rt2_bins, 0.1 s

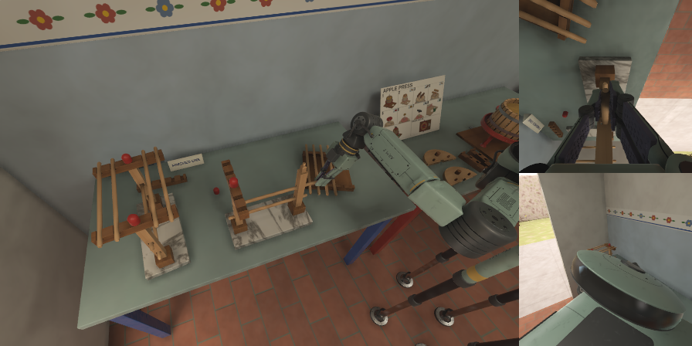R 644 325 924, 16 39 -91, -93 37 0, 11. Base. Camera 396 844 1590, 48 -43 -76, -66 -75 0

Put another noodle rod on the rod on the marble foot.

0 129 129 129 128 128 128 255 128 128 128
